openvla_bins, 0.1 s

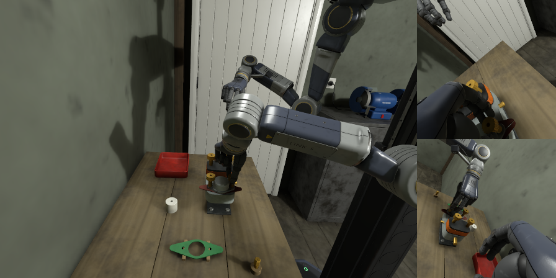R 97 -111 801, -21 97 12, -43 2 -90, 29, tips 15 25 124, 24 69 125, 6 68 125, -10 41 66, -21 39 60. L 68 104 571, -6 92 39, 0 39 -92, 18, tips 14 -30 124, 24 -64 125, 6 -63 125, -10 -40 61, -21 -40 55. Base. Camera 430, 6 -92 -39

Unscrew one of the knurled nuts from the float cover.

128 128 128 128 128 128 77 128 128 128 128 128 128 128 128 128 128 128 128 128 128 128 128 128 128 131 91 112 8 128 128 128 128 128 128 128 129 127 128 128 127 128 128 128 128 128 128
